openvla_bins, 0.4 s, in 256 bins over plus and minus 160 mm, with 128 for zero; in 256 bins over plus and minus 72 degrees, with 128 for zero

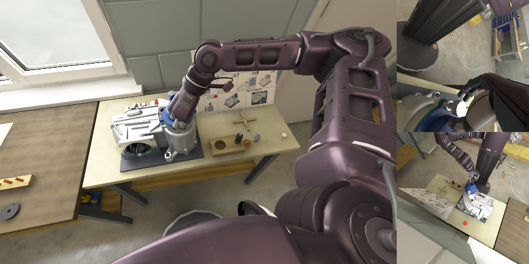R -50 -42 488, -27 20 94, -41 86 -30, 36, tips 13 15 104, 20 63 105, 5 64 105, -8 34 55, -18 33 50. Base. Head -20 57. Camera 1348, 0 -55 -84

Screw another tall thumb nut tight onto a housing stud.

127 127 127 117 132 103 115 128 128 128 128 128 128 128 128 128 128 128 128 128 128 128 128 128 128 128 128
